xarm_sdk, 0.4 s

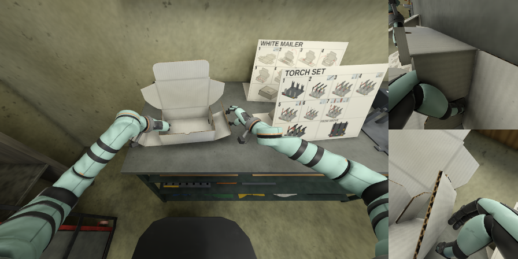R 568 -163 51, 50 36 -78, 78 19 59, 34, tips 13 16 105, 17 63 105, 4 63 105. L 539 141 18, 64 12 -76, -9 99 9, 0, tips 11 -33 105, 17 -44 105, 3 -43 105. Base. Head 0 43. Camera 148 -2 487, 63 0 -78, 0 -100 0
right.set_servo_cartesian([567.6, -162.6, 51.2, 143.0, -11.0, 111.8])
right.set_gripper_position(361)
right.move_thumb(13.0, 16.2, 104.7)
right.move_index(16.9, 62.9, 105.4)
right.move_middle(3.6, 63.2, 105.3)
left.set_servo_cartesian([539.4, 140.9, 18.1, 173.2, 40.4, -179.5])
left.set_gripper_position(0)
left.move_thumb(11.4, -32.7, 104.8)
left.move_index(17.4, -43.8, 104.8)
left.move_middle(3.2, -43.2, 105.4)
base.move(0.0, 0.0, 0.0)
head.move(0.0, 43.0)

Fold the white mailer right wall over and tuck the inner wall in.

right.set_servo_cartesian([570.0, -114.0, 81.7, 136.6, 9.5, 128.2])
right.set_gripper_position(360)
right.move_thumb(13.9, 15.8, 104.2)
right.move_index(18.0, 62.0, 105.4)
right.move_middle(3.8, 63.4, 105.6)
left.set_servo_cartesian([540.8, 141.9, 12.3, 173.0, 41.2, -179.7])
left.move_thumb(14.4, -48.3, 99.0)
left.move_index(16.9, -37.1, 102.1)
left.move_middle(3.5, -39.2, 103.4)
base.move(0.0, 0.1, 0.0)
